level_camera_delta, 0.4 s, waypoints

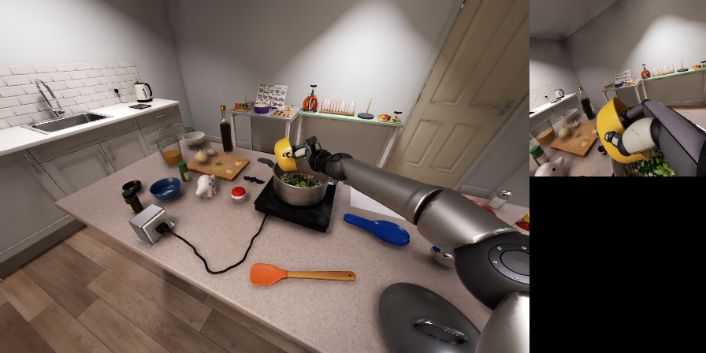R 72 284 529, -85 37 38, 38 -7 92, 0, tips 14 33 103, 17 45 105, 3 39 103, -10 38 101. Base. Head 23 35. Camera 1466, 0 58 81, 100 0 0

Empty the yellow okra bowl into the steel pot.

R526492504494500542500t497534478i498475485m501491494r500498499 B500500500 E500500
